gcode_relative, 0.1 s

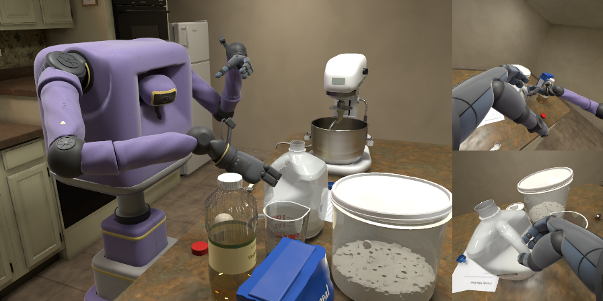R 585 -154 1072, 18 75 -64, 92 -36 -15, 19, tips 16 24 105, 26 59 106, 7 59 106. L 373 104 1291, -17 -88 -45, -96 24 -11, 83, tips 17 11 104, 26 -92 107, 7 -92 107. Camera 890 -1024 1451, -41 85 -32, 91 42 -3

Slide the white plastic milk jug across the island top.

T1 G91 G1 X-4.8 Y2.5 Z-0.6 A0.0 B0.0 C-2.8 S4.1
T1 M100 (thumb) 0.9 0.9 0.1
T1 M100 (index) 0.0 -1.0 0.1
